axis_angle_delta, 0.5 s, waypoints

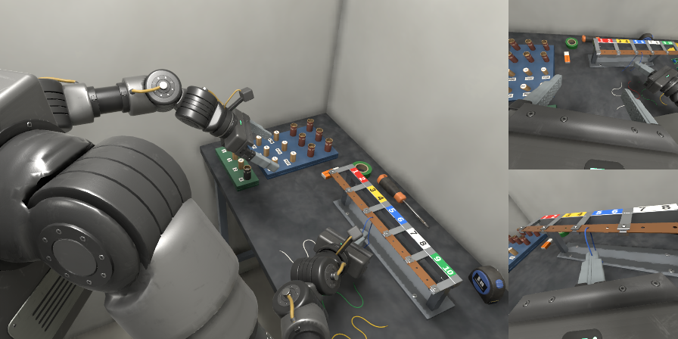R 497 -528 93, 84 -44 -31, -46 -89 0, 0. L 600 -282 218, 28 -72 -63, -93 -35 0, 110. Camera -110 -425 813, 72 18 -67, 25 -97 0

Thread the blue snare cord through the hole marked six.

right position: -1.4 -0.2 0.4; rotation: -0.44 -0.86 0.26 0.1
left position: 0.0 0.0 0.0
